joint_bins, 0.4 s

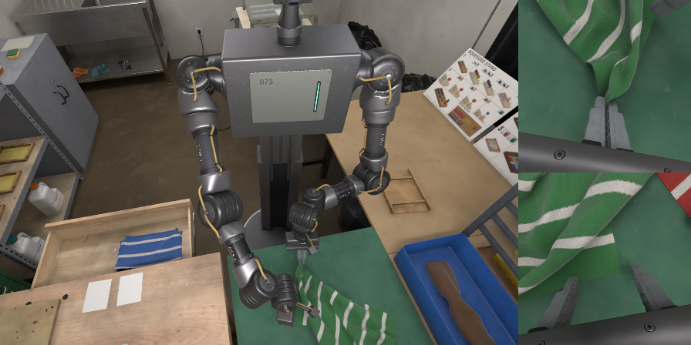R joints 49 -5 -50 36 -61 -45 21, 568 -6 870, 5 18 -98, 97 -23 0, 65. L joints 14 11 -70 100 35 -87 36, 394 44 875, 35 1 -94, 1 -100 0, 2. Torso joints 944. Base. Camera 784 -81 1864, -63 -1 -77, 2 100 -4

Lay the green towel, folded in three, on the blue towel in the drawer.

128 126 126 122 134 131 122 151 128 128 128 128 128 128 128 0 128 128 128 128
